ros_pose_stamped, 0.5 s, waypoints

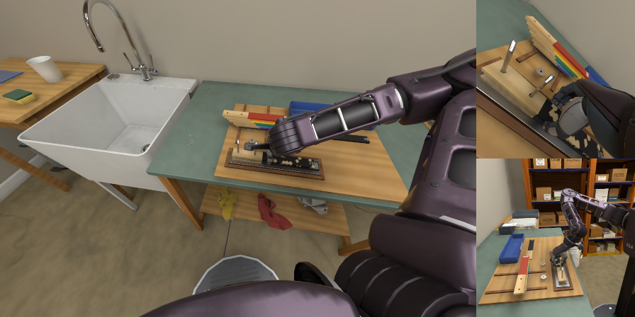R 433 -175 896, 0 0 -100, 94 -34 0, 29, tips 12 18 104, 20 59 105, 5 59 105, -8 33 49, -18 34 44. Base. Camera 125 -16 1304, 61 -11 -79, -18 -98 0
pose: {position: {x: 0.4330, y: -0.1754, z: 0.8964}, orientation: {x: -0.818, y: -0.575, z: 0.001, w: 0.002}}
gripper: {position: 0.0291}
thumb: {thumb_x: 0.0123, thumb_y: 0.0177, thumb_z: 0.1043}
index: {index_x: 0.0201, index_y: 0.0593, index_z: 0.1052}
middle: {middle_x: 0.0047, middle_y: 0.0594, middle_z: 0.1054}
ring: {ring_x: -0.0080, ring_y: 0.0333, ring_z: 0.0489}
little: {little_x: -0.0181, little_y: 0.0340, little_z: 0.0441}
base: {forward: 0.0000, left: 0.0000, turn_left: 0.000}

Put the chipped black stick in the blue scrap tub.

pose: {position: {x: 0.4333, y: -0.1757, z: 0.9280}, orientation: {x: -0.815, y: -0.579, z: 0.017, w: -0.002}}
gripper: {position: 0.0143}
thumb: {thumb_x: 0.0144, thumb_y: 0.0349, thumb_z: 0.1004}
index: {index_x: 0.0191, index_y: 0.0510, index_z: 0.1032}
middle: {middle_x: 0.0045, middle_y: 0.0510, middle_z: 0.1029}
ring: {ring_x: -0.0080, ring_y: 0.0343, ring_z: 0.0480}
little: {little_x: -0.0178, little_y: 0.0341, little_z: 0.0439}
base: {forward: -0.0001, left: 0.0001, turn_left: 0.000}
